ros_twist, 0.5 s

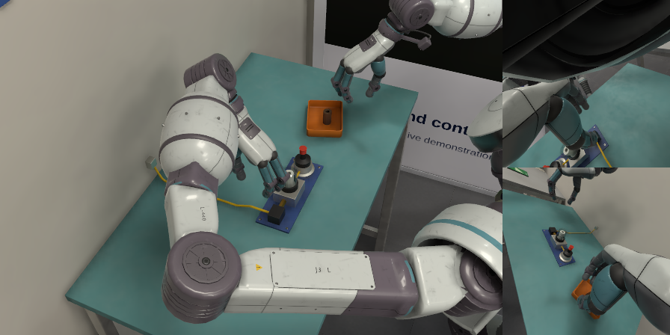R 629 -102 164, 0 0 -100, 50 86 0, 36, tips 21 30 153, 30 86 154, 5 86 154. L 571 306 187, 0 0 -100, 98 21 0, 56, tips 22 -20 153, 30 -96 154, 6 -97 154. Camera -91 822 1133, 54 -42 -73, -65 -75 -5

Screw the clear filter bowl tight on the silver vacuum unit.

finished: true
